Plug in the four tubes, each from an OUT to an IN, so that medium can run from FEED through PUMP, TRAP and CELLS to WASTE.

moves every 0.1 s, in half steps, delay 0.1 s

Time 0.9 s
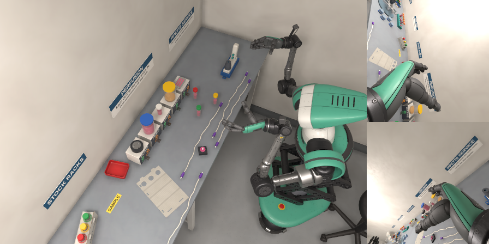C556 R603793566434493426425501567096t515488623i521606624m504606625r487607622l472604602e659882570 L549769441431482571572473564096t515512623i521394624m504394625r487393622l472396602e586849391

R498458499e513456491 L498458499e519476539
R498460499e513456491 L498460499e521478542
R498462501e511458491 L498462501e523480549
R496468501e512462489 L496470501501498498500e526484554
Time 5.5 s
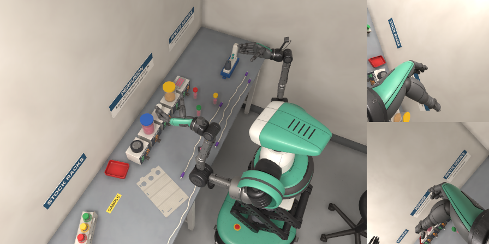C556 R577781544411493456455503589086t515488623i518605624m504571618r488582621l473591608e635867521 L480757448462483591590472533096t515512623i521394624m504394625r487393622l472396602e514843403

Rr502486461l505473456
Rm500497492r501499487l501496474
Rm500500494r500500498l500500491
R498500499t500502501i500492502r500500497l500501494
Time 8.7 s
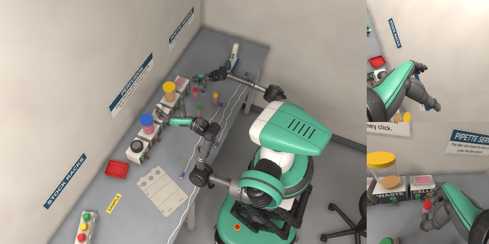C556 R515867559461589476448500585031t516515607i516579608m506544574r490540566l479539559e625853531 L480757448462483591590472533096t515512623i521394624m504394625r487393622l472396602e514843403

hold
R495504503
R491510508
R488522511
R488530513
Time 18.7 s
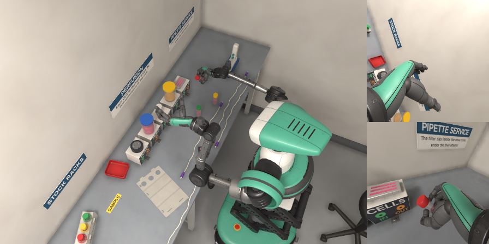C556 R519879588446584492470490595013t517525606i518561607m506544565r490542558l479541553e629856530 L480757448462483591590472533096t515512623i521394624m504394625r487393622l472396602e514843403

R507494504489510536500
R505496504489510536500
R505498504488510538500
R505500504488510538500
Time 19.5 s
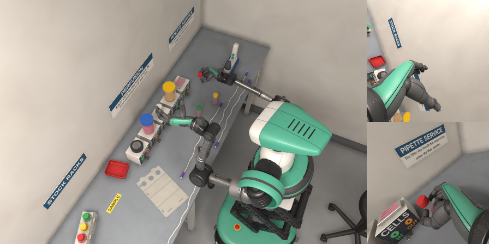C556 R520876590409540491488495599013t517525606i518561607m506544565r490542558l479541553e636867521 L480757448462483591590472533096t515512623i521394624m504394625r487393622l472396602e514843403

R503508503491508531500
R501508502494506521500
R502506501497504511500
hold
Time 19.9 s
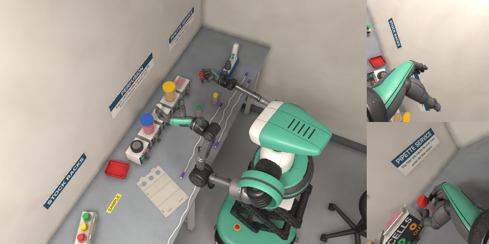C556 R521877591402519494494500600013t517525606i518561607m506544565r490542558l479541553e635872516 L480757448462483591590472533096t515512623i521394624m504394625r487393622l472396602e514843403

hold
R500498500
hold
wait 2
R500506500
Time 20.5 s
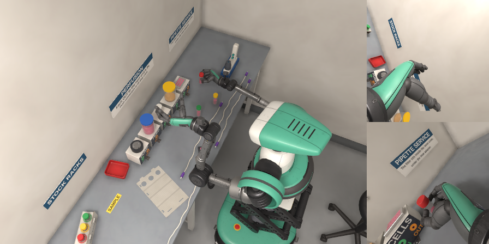C556 R521878591402517495495500600013t517525606i518561607m506544565r490542558l479541553e634873516 L480757448462483591590472533096t515512623i521394624m504394625r487393622l472396602e514843403

R500512500
R500514500
R500514500
R500512500
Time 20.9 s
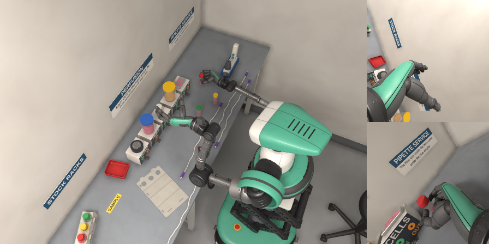C556 R521880591402518495495500600013t517525606i518561607m506544565r490542558l479541553e634873516 L480757448462483591590472533096t515512623i521394624m504394625r487393622l472396602e514843403

R501508498
R500504500
R500504500
hold
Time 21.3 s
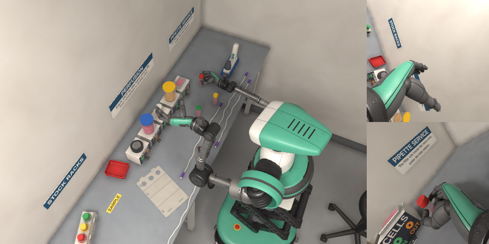C556 R520882591402517495495500600013t517525606i518561607m506544565r490542558l479541553e634872516 L480757448462483591590472533096t515512623i521394624m504394625r487393622l472396602e514843403

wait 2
Ri500498499
Rt499500500i500499500
Rt500499500i500501500
Rt500498500i500502500
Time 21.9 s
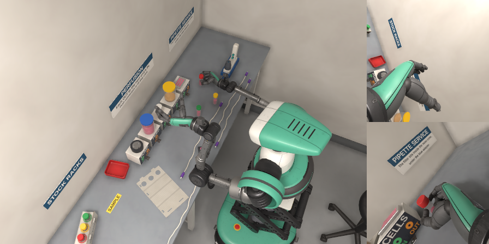C556 R520882592402518495495500600013t517525607i518561607m506544565r490542558l479541553e634872516 L480757448462483591590472533096t515512623i521394624m504394625r487393622l472396602e514843403

Rt500497500i500502500
Rt500497500i500503500
Rt499492501i499511500m500499503r500500502l500499502
Rt498488508i498516503m500500506r500498503l500500503
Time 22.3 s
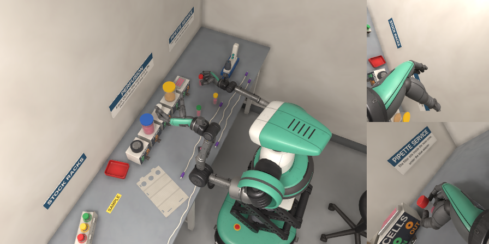C556 R520882592402518495495500600017t517522607i518564608m506544565r490542558l479541553e634872516 L480757448462483591590472533096t515512623i521394624m504394625r487393622l472396602e514843403

Rt498491506m500500506r500497504l500499503
Rt499497502i498507502m500500505r500498503l500500503
Rt500501497m500500503
Rm500500502r500500502l500500502
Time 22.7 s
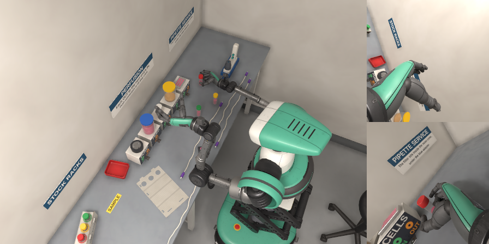C556 R520882592402518495495500600035t515512613i516579611m506544572r491539563l478540556e634872516 L480757448462483591590472533096t515512623i521394624m504394625r487393622l472396602e514843403

Rt500501498
Rr500500502
R508498500r499501502l501499502
R519492499
R529484500501500496500r500501501
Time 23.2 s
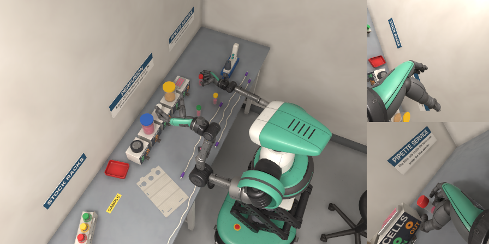C556 R521882592402518495495500600034t515513609i515580611m506544574r490539565l478540559e635872516 L480757448462483591590472533096t515512623i521394624m504394625r487393622l472396602e514843403

R535474500501500490500
R531470501501500482500
R523466501502498473500
R516464501502498467500
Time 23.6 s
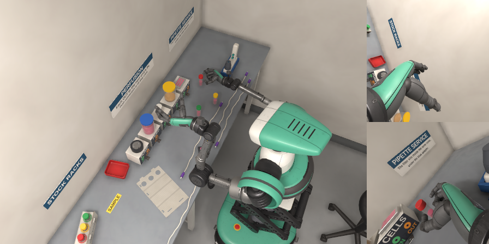C556 R527878592403524495495500600034t515513609i515580611m506544574r490540566l479539560e640872515 L480757448462483591590472533096t515512623i521394624m504394625r487393622l472396602e514843403

R512460502502500465500
R508456500502500465500e505462533
R504450501502500465500e501452540
R500444500502500467500
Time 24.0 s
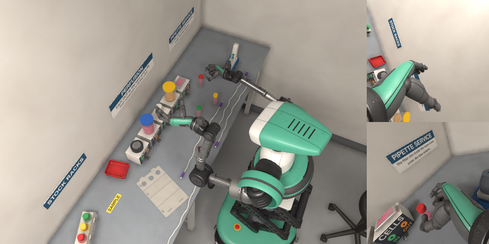C556 R530871592412547495495500600034t515513609i515580611m506544574r490540566l479539560e642866520 L480757448462483591590472533096t515512623i521394624m504394625r487393622l472396602e514843403

R496440499502500467500
R496444499501500469500
R496452501501500475500
R498470499500500485500
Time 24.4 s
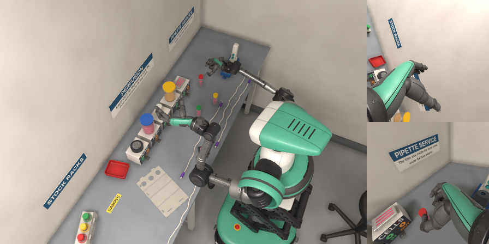C556 R531860592425566496495500600034t515513609i515580611m506544574r490540566l479539560e639856528 L480757448462483591590472533096t515512623i521394624m504394625r487393622l472396602e514843403

R500486500
hold
hold
hold
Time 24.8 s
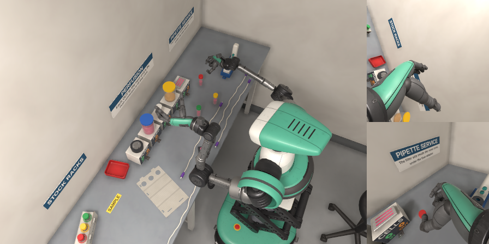C556 R531856592429571497495500600034t515513609i515580611m506544574r490540566l479539560e637853530 L480757448462483591590472533096t515512623i521394624m504394625r487393622l472396602e514843403

R494500477500498500500t501505497i501495497
R487500452501496498500t502511497i502490497
R481500425503492497500t501508499i500498500
R476500405502490499500t501515496i502487495m500500498r500500498l500500498e510508495
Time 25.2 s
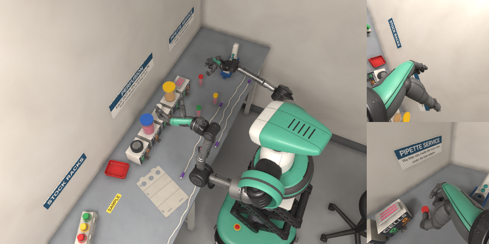C556 R529856588430571496494500600026t516518607i516575608m506544574r490540566l479539560e637854530 L480757448462483591590472533096t515512623i521394624m504394625r487393622l472396602e514843403

R475502394501490498500t500501499i500496499m500500501r499500500l500500499e506508493
R473502394501490496500m500500501l500500501e498512493
R473500394501490496500t500496501r500500501l500500501e490514493
R473502394501488498500t501506498i502491497m500500499r500500499l500500499e485516493
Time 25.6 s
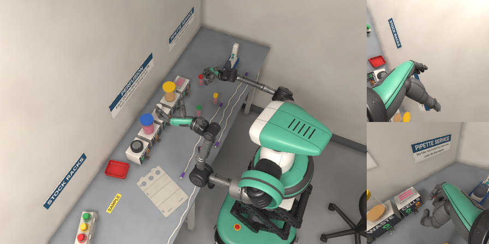C556 R524857564432573492486498599017t517524606i517568607m506544574r490540566l479539560e638856529 L480757448462483591590472533096t515512623i521394624m504394625r487393622l472396602e514843403

R473502394501488498500t502518494i504482492m500500497r500500497l500500497e481516494
R475504394501488496500t500501500i500499500m499500500r500501500l501500500
R475502394501488496500t500494503i498509504m500500501r500500501l500500501
R473504394501488496500t499490504m500500502
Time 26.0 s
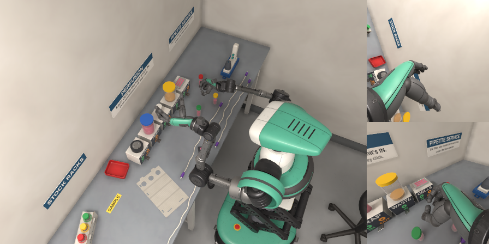C556 R519858542434574488479498598004t517533604i519560605m506544573r490540565l479539558e634859527 L480757448462483591590472533096t515512623i521394624m504394625r487393622l472396602e514843403

R473504394501488496500l500500501
R473504394501488496500
R473504396501486498500e450518485
R473506396503486497500e449516483
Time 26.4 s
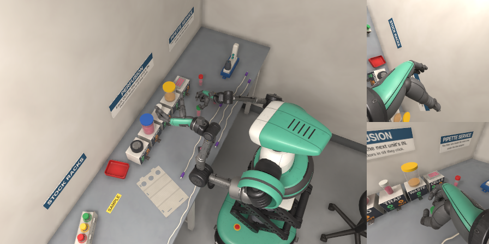C556 R513859520437576483471497596016t517525607i517568608m506544574r490540566l479539560e625864524 L480757448462483591590472533096t515512623i521394624m504394625r487393622l472396602e514843403

R475508396503486497500e444518477
R475508394501486496500e442518472
R475510394501486496500e440518469
R473508394501486496500e439514467
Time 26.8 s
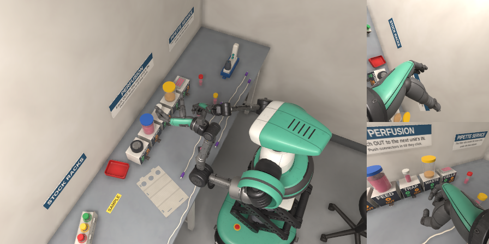C556 R508861498441578479462496592016t517525607i517568608m506544574r490540566l479539560e613868519 L480757448462483591590472533096t515512623i521394624m504394625r487393622l472396602e514843403

R473512396501484496500
R473512396504484495500
R475514396504484495500
R475514396502482494500e446504459
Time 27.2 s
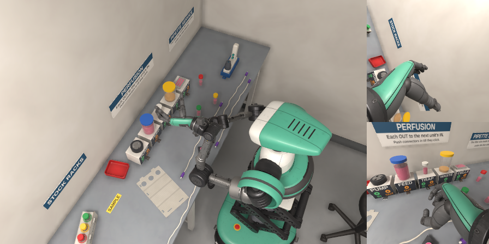C556 R503863476446581475452496588016t517525607i517568608m506544574r490540566l479539560e600871511 L480757448462483591590472533096t515512623i521394624m504394625r487393622l472396602e514843403

R475518396502480494500e449500460
R474520398504480495500e453500456
R474524398504478495500e456500453
R474528398504476495500e459500454
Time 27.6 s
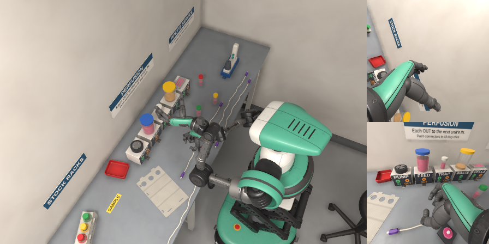C556 R497868454454583470440496580016t517525607i517568608m506544574r490540566l479539560e589871502 L480757448462483591590472533096t515512623i521394624m504394625r487393622l472396602e514843403

R474534400504474493500e463498457
R476540407505470491500
R478548420505466491500
R482554436505466491500
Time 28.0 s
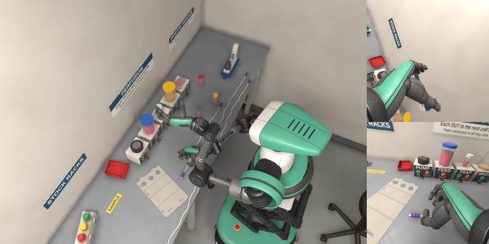C556 R493876433465587464425497566016t517525607i517568608m506544574r490540566l479539560e581871493 L480757448462483591590472533096t515512623i521394624m504394625r487393622l472396602e514843403

R487550459502472492500
R493540481502482494500
R499524496501490498500
hold
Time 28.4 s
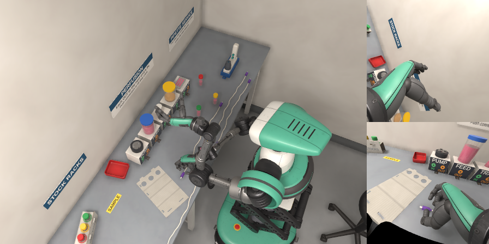C556 R491885426476589462415500552016t517525607i517568608m506544574r490540566l479539560e580871489 L480757448462483591590472533096t515512623i521394624m504394625r487393622l472396602e514843403

hold
hold
hold
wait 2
R496518501500498500500
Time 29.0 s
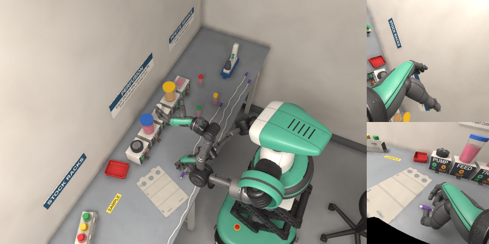C556 R491886426476589461414500552016t517525607i517568608m506544574r490540566l479539560e580871490 L480757448462483591590472533096t515512623i521394624m504394625r487393622l472396602e514843403

R491534503498494499500
R491542503498492499500e508502509
R496538501t501503500i500497500
R498532499500498500500t501509500i501491500
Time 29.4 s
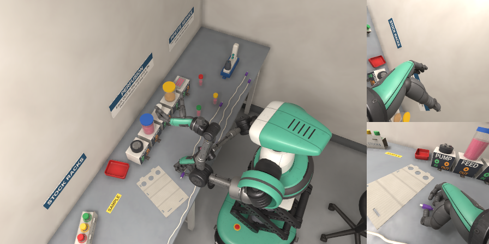C556 R489892426478589460412501548016t517525607i517568608m506544574r490540566l479539560e582872491 L480757448462483591590472533096t515512623i521394624m504394625r487393622l472396602e514843403

R500526500t500508499i500496499
R500512500t501513495i502488494m500500498r500501498l500500498
Rt500499500i500496500m500499500r500500501l501500500
Rt500495501i500500501m500500501r500500501
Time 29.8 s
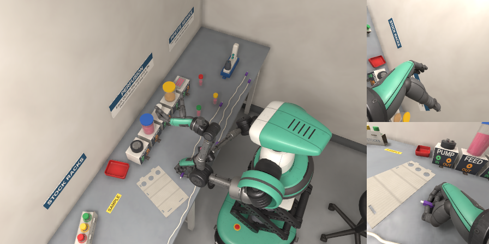C556 R489897426479589460412501548003t518535605i518561606m506544573r490540565l478539559e583873491 L480757448462483591590472533096t515512623i521394624m504394625r487393622l472396602e514843403

R500500500t501508495i502490495m500500499r500500499l500500499
Rt503520487i505481486m500500497r500500497l500500497
Rt503526484i505477483
Ri505477484m500500497r500500497l501501497
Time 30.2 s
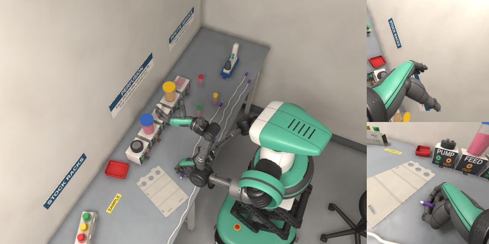C556 R489897426478589460412501548002t518534605i519558606m506543572r490540564l479539557e583873491 L480757448462483591590472533096t515512623i521394624m504394625r487393622l472396602e514843403

Rt503526483i506476484m500500497r500500497
R499498502t502524484i505477485m500500497l501501498
R495484511t502522485i505479486m500500497r500500497l500500498
R488466526500502500500t501519487i504482488m500500497l500500498
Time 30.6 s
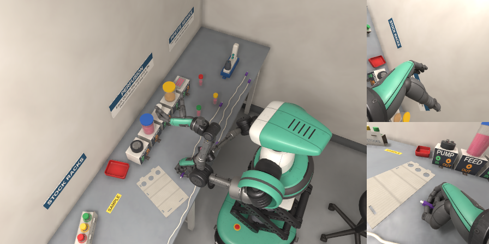C556 R489896427479589460412501548001t518534607i518558608m506543568r490540561l479540555e583873491 L480757448462483591590472533096t515512623i521394624m504394625r487393622l472396602e514843403

R483442549501512498500t501515490i504484489m500500497r500501497l500500498
R482426568499526496500t500512493i503487492m500500497l500501498e478472516
R485424579500534494500t500509495i502489493m500501498r500501498
R489428584500538492500t500508496i502490494m500501498r500501498l500501499
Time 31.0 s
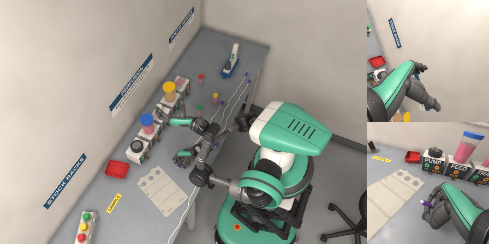C556 R485884438476589462419502558001t518534606i518558608m506543564r490541558l479541552e580869493 L480757448462483591590472533096t515512623i521394624m504394625r487393622l472396602e514843403

R496436589500540492500t500506496i502491494m500501499l500501499
R499442594500540492500i502492495m500501499r499501499e483464528
R502450599500538492500r499502499e484444552
R505454602500538492500e490440555
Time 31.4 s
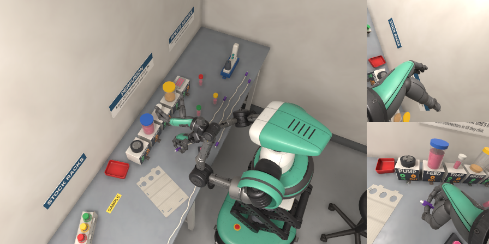C556 R484871457471591469438507578003t518534606i519558608m506545563r490542556l478542551e577863497 L480757448462483591590472533096t515512623i521394624m504394625r487393622l472396602e514843403

R511460603501540490500i501491494e496456541
R513466604501540490500t499507496e500472527
R513474602500540492500e504480522
R514480600502540492500i502490494
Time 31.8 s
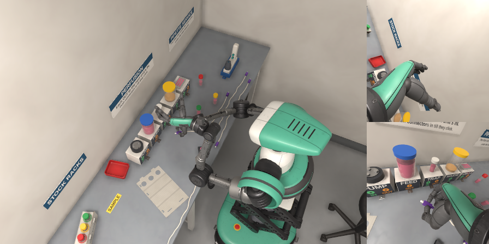C556 R486863479469593478463510592003t518534606i518558608m506545563r490543556l478542551e576854506 L480757448462483591590472533096t515512623i521394624m504394625r487393622l472396602e514843403

R517486597502538492500t500508496i502489493
R517492595500538492500
R519500589500540492500
R519506583500540492500e506476523
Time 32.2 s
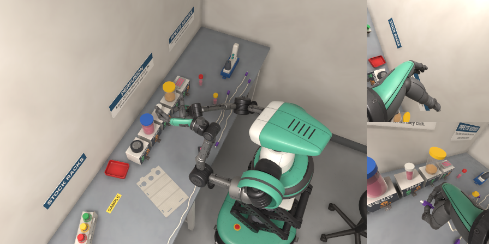C556 R490861499469594486491511599003t518534606i518558608m506545563r490543556l478542551e577851510 L480757448462483591590472533096t515512623i521394624m504394625r487393622l472396602e514843403

R517514574500538492500e508456536
R515520569500538492500e506448535
R516528559500540492500e503452526
R515534548500540492500e496462513
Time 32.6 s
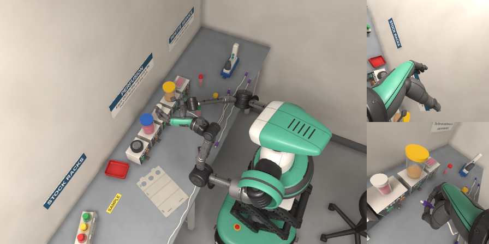C556 R493864515472596495519511597003t518534606i518558608m506545563r490543556l478542551e578844516 L480757448462483591590472533096t515512623i521394624m504394625r487393622l472396602e514843403

R514542538500540492500e491470503
R510548524500536492500e487480496
R507552511502524494500e492498493
R504550499e498514493
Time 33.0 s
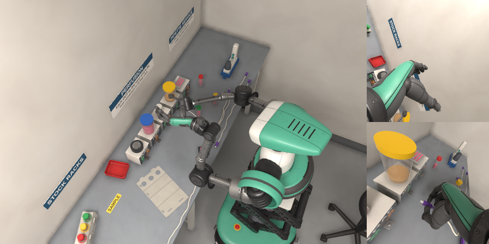C556 R496874522477597502546509589003t518534606i518558608m506545563r490543556l478542551e577837518 L480757448462483591590472533096t515512623i521394624m504394625r487393622l472396602e514843403

R503532497
R502512499
hold
hold
